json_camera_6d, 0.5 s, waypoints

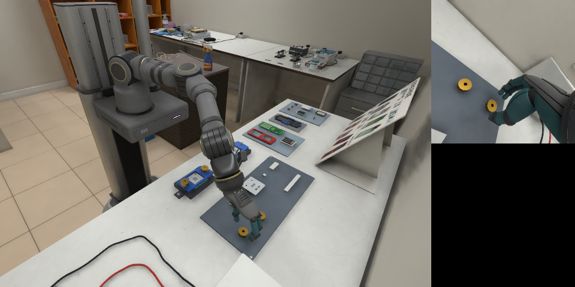R 68 200 534, -5 81 59, 59 50 -63, 38, tips 13 14 105, 20 65 105, 5 65 106. Base. Camera 1315, 4 -81 -59
{"arm": {"position": [0.068, 0.200, 0.534], "rotation": [0.803, -0.322, 0.502, 0.595, 0.496, -0.632], "gripper": 0.038, "thumb": [0.013, 0.014, 0.105], "index": [0.020, 0.065, 0.105], "middle": [0.005, 0.065, 0.106]}, "base": [0.000, 0.000, 0.000]}

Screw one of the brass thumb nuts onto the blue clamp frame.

{"arm": {"position": [0.070, 0.218, 0.548], "rotation": [0.803, -0.322, 0.502, 0.595, 0.496, -0.633], "gripper": 0.038, "thumb": [0.013, 0.015, 0.105], "index": [0.020, 0.064, 0.106], "middle": [0.005, 0.065, 0.106]}, "base": [0.000, 0.000, 0.000]}
